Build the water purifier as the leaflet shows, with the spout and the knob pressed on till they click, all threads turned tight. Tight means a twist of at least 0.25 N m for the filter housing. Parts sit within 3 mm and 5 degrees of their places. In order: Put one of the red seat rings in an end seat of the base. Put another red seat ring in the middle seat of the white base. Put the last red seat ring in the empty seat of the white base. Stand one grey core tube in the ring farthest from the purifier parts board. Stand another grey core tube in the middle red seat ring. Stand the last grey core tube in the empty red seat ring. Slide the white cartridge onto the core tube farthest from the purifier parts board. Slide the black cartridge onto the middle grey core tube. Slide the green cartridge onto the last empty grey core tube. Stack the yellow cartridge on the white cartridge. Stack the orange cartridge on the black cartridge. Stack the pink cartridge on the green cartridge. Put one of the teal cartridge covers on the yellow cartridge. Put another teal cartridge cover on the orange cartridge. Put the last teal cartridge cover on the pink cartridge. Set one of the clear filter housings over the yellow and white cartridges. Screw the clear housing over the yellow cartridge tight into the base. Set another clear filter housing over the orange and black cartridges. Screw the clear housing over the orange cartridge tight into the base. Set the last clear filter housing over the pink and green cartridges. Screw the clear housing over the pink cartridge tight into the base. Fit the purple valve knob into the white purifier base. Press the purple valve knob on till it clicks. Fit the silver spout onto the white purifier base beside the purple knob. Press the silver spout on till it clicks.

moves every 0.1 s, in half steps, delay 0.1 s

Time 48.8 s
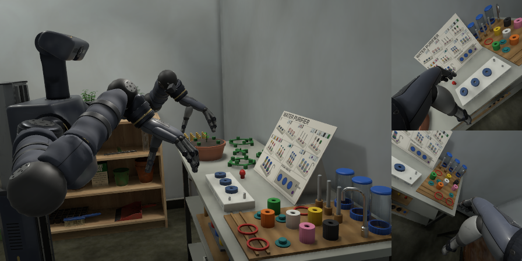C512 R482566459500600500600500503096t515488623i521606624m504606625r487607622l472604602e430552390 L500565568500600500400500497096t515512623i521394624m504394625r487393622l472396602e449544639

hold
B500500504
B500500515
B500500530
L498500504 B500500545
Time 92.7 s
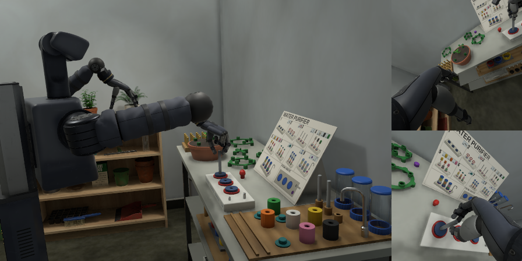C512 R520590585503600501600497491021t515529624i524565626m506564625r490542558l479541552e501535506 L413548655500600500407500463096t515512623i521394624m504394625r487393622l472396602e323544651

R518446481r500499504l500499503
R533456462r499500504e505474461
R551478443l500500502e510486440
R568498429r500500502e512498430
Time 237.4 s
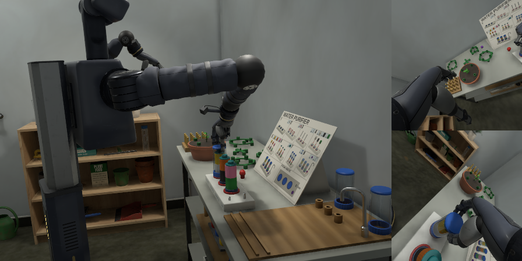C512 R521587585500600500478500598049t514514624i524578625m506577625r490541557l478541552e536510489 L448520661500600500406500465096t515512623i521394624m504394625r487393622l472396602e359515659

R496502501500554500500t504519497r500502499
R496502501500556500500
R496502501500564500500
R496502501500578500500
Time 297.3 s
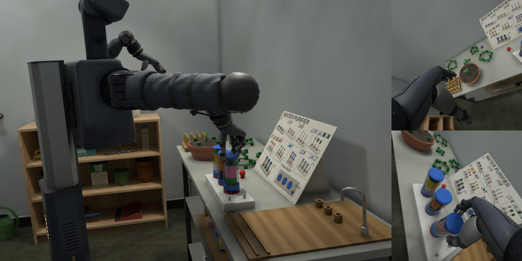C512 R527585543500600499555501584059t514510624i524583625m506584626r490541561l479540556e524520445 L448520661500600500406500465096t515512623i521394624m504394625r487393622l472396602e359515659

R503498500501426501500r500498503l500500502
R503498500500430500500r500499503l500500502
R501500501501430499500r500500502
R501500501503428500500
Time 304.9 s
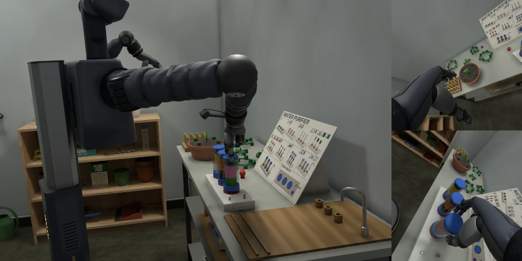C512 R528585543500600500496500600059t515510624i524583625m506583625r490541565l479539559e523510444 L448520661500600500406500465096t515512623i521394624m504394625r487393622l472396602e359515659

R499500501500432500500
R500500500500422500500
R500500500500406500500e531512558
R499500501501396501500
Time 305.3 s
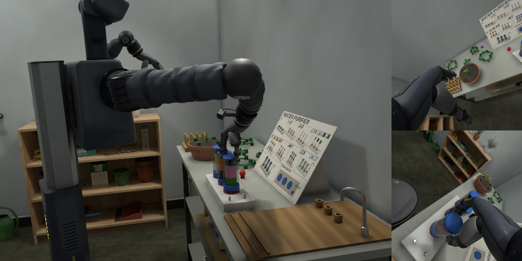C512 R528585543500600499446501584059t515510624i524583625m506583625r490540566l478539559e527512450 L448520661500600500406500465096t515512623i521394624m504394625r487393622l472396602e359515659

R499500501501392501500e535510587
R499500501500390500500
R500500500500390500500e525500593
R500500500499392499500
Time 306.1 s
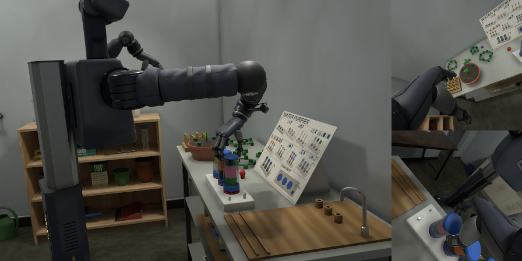C512 R528585544499600500417500444059t515510624i524583625m506583625r490540566l478539559e537514485 L448520661500600500406500465096t515512623i521394624m504394625r487393622l472396602e359515659

R501500499499392499500e497482551
R500500500500412500500
R500500500500454500500
hold
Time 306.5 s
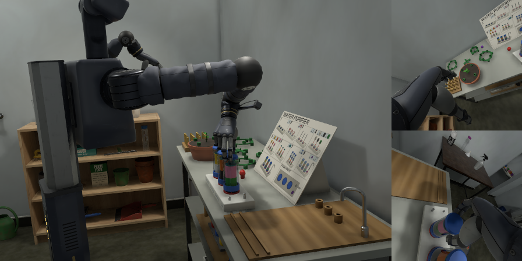C512 R528585544499600500472500404059t515510624i524583625m506583625r490540566l478539559e536511496 L448520661500600500406500465096t515512623i521394624m504394625r487393622l472396602e359515659

hold
R500500500500500500500
Rt500505500i500495500m500495500
R499502499
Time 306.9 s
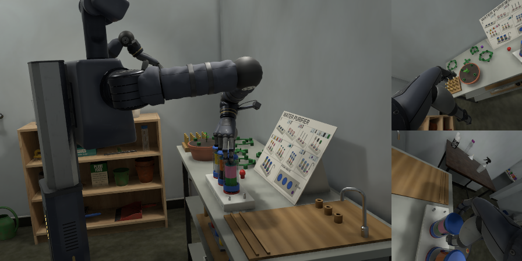C512 R528585543500600500473500404058t515510624i524583625m506583625r490540566l478539559e536511496 L448520661500600500406500465096t515512623i521394624m504394625r487393622l472396602e359515659

R499504499500502500500t500505500i500495500m500495500
R500506500500508500500t499500500i500499500m500499500
R500506500500512500500t500506500i500498500m500497500r500500499
R500504500500514500500t501513499i499495500m500494499r500500497l501500498
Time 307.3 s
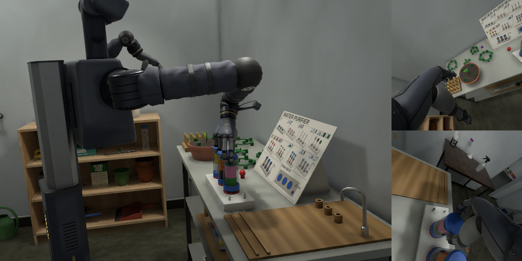C512 R528585543500600500470500405052t515513624i524580625m506580625r490540566l478539559e536512496 L448520661500600500406500465096t515512623i521394624m504394625r487393622l472396602e359515659

R500502500501534499500t502519497i499492499m500492498
R500502500501568499500r500500497l501501497e501508475
R500502500500596500500t502518497i499490499m499490498r500500497
R500502500501606501500t501518497l500500498e502510448
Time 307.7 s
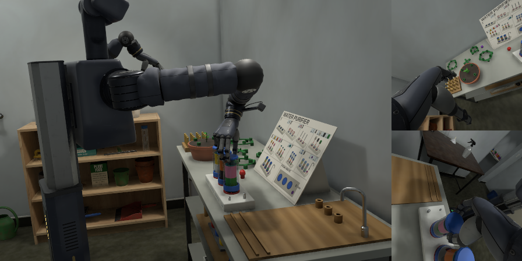C512 R528586543501600500439500421049t515515624i524579625m507579625r490540563l479540556e536513493 L448520661500600500406500465096t515512623i521394624m504394625r487393622l472396602e359515659

R501502499501608501500r500500497l500500498
R499502499500608500500l500500498e494504422
R499502499500608500500r500500497l500501498
R500502500500606500500e484504407
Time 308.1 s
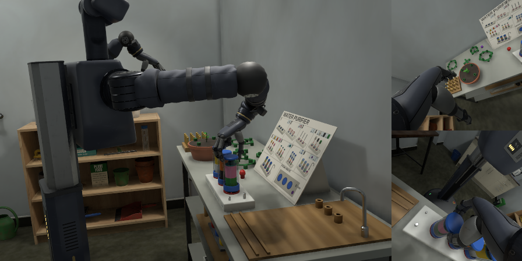C512 R528586543500600499401500488049t515514624i524578625m506578625r491540560l479540554e536515480 L448520661500600500406500465096t515512623i521394624m504394625r487393622l472396602e359516659

R500502500501606499500i499492499m500491498r499501498l500501498
R500502500501608499500e471490408
R500502500501606499500
R500502500500604500500r500501499l500501499
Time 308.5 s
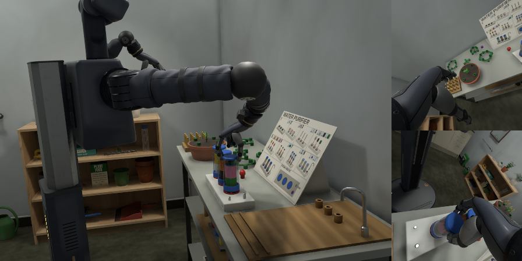C512 R528586543500600500422500562049t515514624i524578625m506579625r490541557l478541552e532514461 L448520661500600500406500465096t515512623i521394624m504394625r487393622l472396602e359515659

R500502500500596500500e468486437
R500502500501582499500
R500502500501570499500r500501499
R500502500500564500500
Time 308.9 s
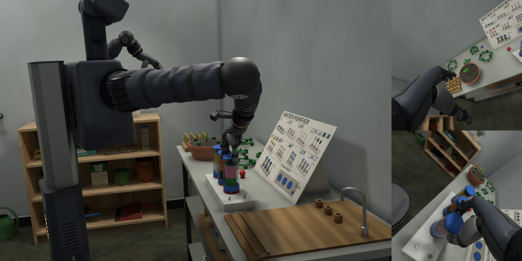C512 R528586543500600500470500595049t515514624i524578625m506578625r490542557l478542551e525512448 L448520661500600500406500465096t515512623i521394624m504394625r487393622l472396602e359516659

R500502500499562501500
R500502500499560501500
R499502499500562500500
R499502499500568500500
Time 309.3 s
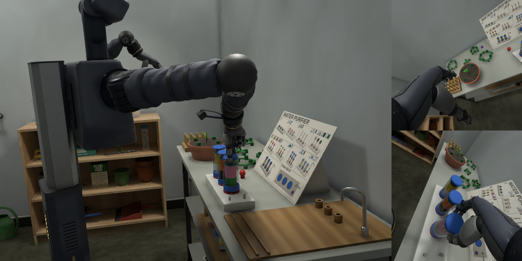C512 R528586543500600500515500599049t514514624i524578625m506578625r490543556l478542551e523510445 L448520661500600500406500465096t515512623i521394624m504394625r487393622l472396602e359516659

R500502500500572500500
R500502500499580499500
R500502500497592500500t504518497i499491499e536516564
R501502501499602501500
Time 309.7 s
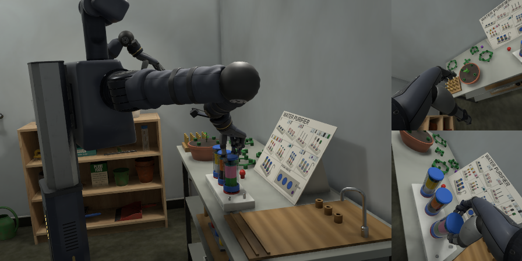C512 R528586543500600500568500573049t514515624i524578625m506579625r490543556l478542551e525514447 L448520661500600500406500465096t515512623i521394624m504394625r487393622l472396602e359516659

R501502501500608500500e546510612
R500502500499610499500
R500502500497608500500e531520622
R499502501497584500500
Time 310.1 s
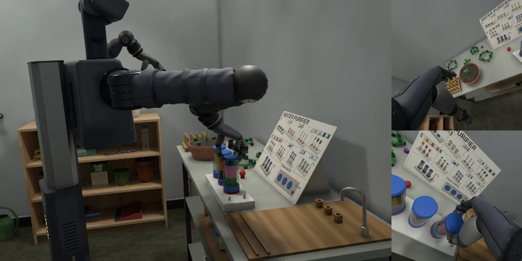C512 R528586543500600501600500504049t515514624i523578625m506579625r490543556l478542551e534517467 L448520661500600500406500465096t515512623i521394624m504394625r487393622l472396602e359515659

R499502501497544500500
hold
hold
hold
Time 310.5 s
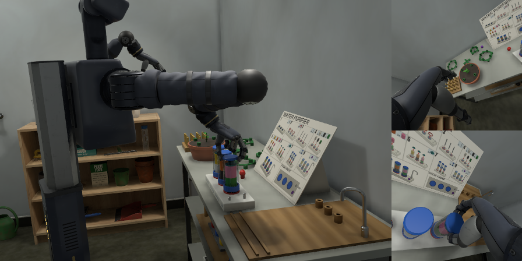C512 R528586543501600501597500476049t515515624i523578625m506579625r490543556l478542551e536520478 L448520661500600500406500465096t515512623i521394624m504394625r487393622l472396602e359515659

R500500500t501509499i500496499m500495499
R500496500499498501500t499500500i500499500m500499500
R500494500499494501500t500498500i500501500m500502500
R500494500500484500500t500497500i500503500m500503500
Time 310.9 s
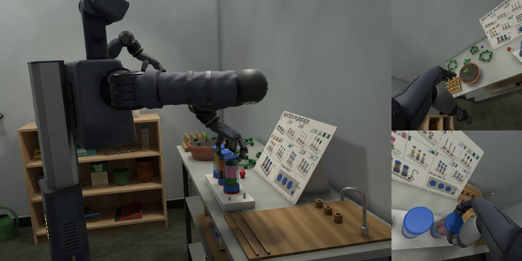C512 R528586543500600500597500477051t515513624i524579625m506580625r490543556l478542551e536519478 L448520661500600500406500465096t515512623i521394624m504394625r487393622l472396602e359515659

R500496500500448500500t500497500i500504500m500504500
R500498500500412500500e481476413
R500498497500396500500t500498500r500498502l500499501
R500498497500392500500t500499500r500498506l501498505
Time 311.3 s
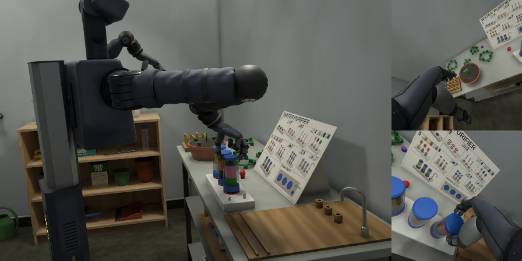C512 R528585544500600499598500521058t515510624i524583625m506583625r490543556l478542551e534517469 L448520661500600500406500465096t515512623i521394624m504394625r487393622l472396602e359515659

R499500499501392501500r500500505l500499503e452492393
R499500499501396501500r500500503l501498505e456480418
R500498500503408500500r500500502l500499504
R501498501503422500500r500500502e480476472
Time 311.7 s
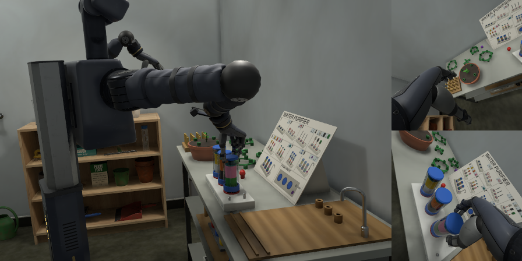C512 R527585543500600499556501583059t515509624i524583625m506584625r490541561l479540556e526513448 L448520661500600500406500465096t515512623i521394624m504394625r487393622l472396602e359515659

R500500500501432501500r500500502
R503498500501438501500r500500502l501500501
R503498500501440499500r500500502l501500501e501494501
R503500500501440499500r500500502e505520506
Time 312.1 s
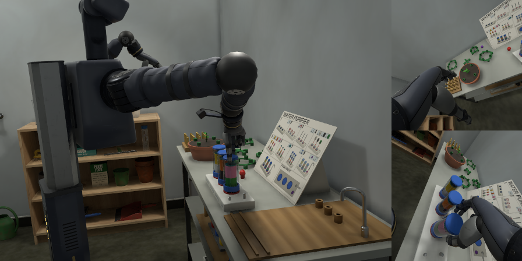C512 R528585543500600499510501599059t515509624i524583625m506584625r490541564l479539559e523509445 L448520661500600500406500465096t515512623i521394624m504394625r487393622l472396602e359515659

R500502500500434500500e509542508
R499500499500428500500r500499501e512548513
R499500499501420501500
R499500501501406501500
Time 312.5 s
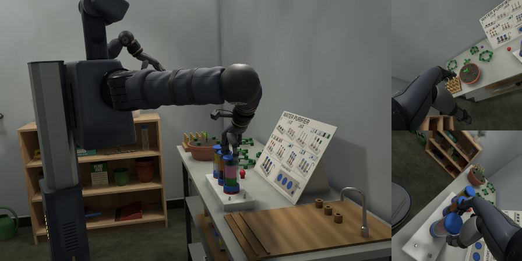C512 R528585543500600500462501592059t515509624i524583625m506584625r490540566l479539559e525515447 L448520661500600500406500465096t515512623i521394624m504394625r487393622l472396602e359515659

R500498503500396500500
R499500501500392500500e536506588
R500500500500390500500
R500500500500390500500e527500596
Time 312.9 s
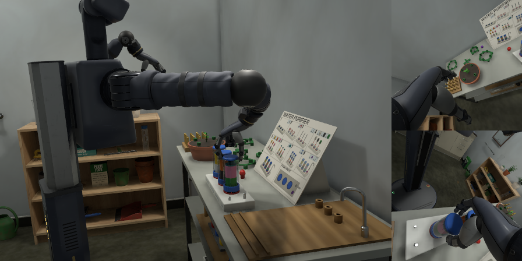C512 R528585543500600500409500541059t515509624i524583625m506584625r490540566l479539559e532519461 L448520661500600500406500465096t515512623i521394624m504394625r487393622l472396602e359515659

R500502500499392499500
R500502500499392499500e515484591 Le500502500
R500502500499390499500
R501500499499390499500e503480572
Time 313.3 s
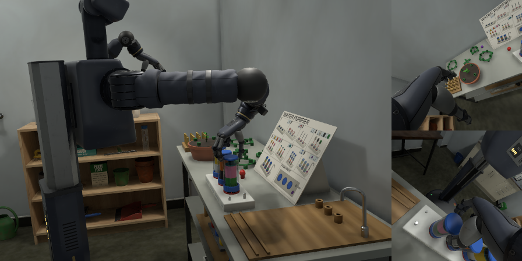C512 R528585543499600501404500473059t515509624i524583625m506584625r490540566l479539559e536518480 L448520661500600500406500465096t515512623i521394624m504394625r487393622l472396602e359515659

R501500499499392499500
R501498499500392497500e499478549
R500498500500408500500e496464541 Le496494498
R499500499500448500500
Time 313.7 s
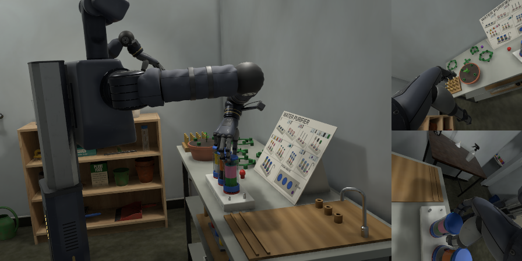C512 R528585544500600501460500408059t515509624i524583625m506584625r490540566l479539559e537515493 L449520661500600500406500465096t515512623i521394624m504394625r487393622l472396602e359515659

hold
hold
hold
hold
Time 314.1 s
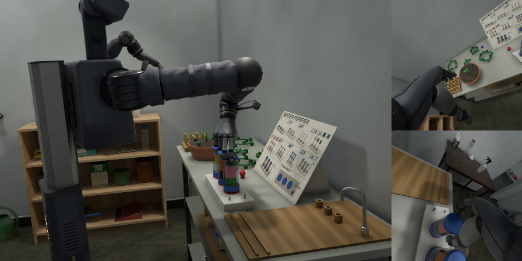C512 R528585543500600500473500404059t515509624i524583625m506584625r490540566l479539559e536512496 L448520661500600500406500465096t515512623i521394624m504394625r487393622l472396602e359515659

R500502500t500503500i500498500m501497500
R500504500t500505500i500495500m501495500
R500506500500506500500t500505500m500495500
R500506500500510500500t500505500i500495500m500495500
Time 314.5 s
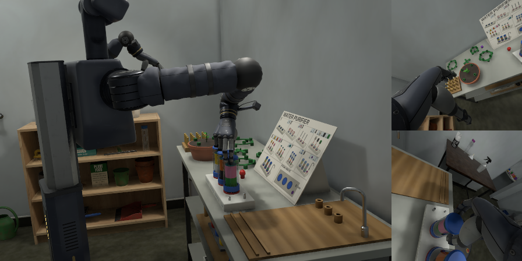C512 R528586543500600500473500404055t515512624i524582625m506581625r490540566l479539559e536512496 L448520661500600500406500465096t515512623i521394624m504394625r487393622l472396602e359515659

R500504500500514500500t500501500i500499500m500499500
R500502500500522500500t501507500i500497500m500496499r500500499l500500499e500498497
R500502500500554500500t502514498i499494499m500493498r500500497l500500497
R500502500500586500500t502518498i499492499m500491498
